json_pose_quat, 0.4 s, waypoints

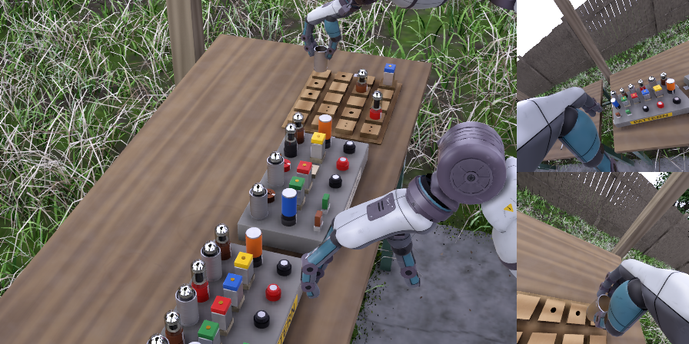R 770 -609 90, 0 0 -100, 78 -63 0, 29, tips 22 34 152, 34 83 154, 8 83 154. L 799 495 309, 0 0 -100, -100 0 0, 119, tips 22 14 152, 30 -130 154, 6 -130 154. Base. Camera 935 1224 1062, 1 -79 -61, -100 0 -2
{"right": {"position": [0.770, -0.609, 0.090], "rotation": [0.000, 0.902, 0.433, -0.001], "gripper": 0.029, "thumb": [0.022, 0.034, 0.152], "index": [0.034, 0.083, 0.154], "middle": [0.008, 0.083, 0.154]}, "left": {"position": [0.799, 0.495, 0.309], "rotation": [0.000, -0.707, 0.707, 0.000], "gripper": 0.119, "thumb": [0.022, 0.014, 0.152], "index": [0.030, -0.130, 0.154], "middle": [0.006, -0.130, 0.154]}, "base": [0.000, 0.000, 0.000]}

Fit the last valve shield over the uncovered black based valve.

{"right": {"position": [0.792, -0.517, 0.129], "rotation": [0.000, 0.901, 0.433, -0.002], "gripper": 0.014, "thumb": [0.023, 0.057, 0.146], "index": [0.032, 0.070, 0.151], "middle": [0.009, 0.072, 0.150]}, "left": {"position": [0.799, 0.496, 0.308]}}
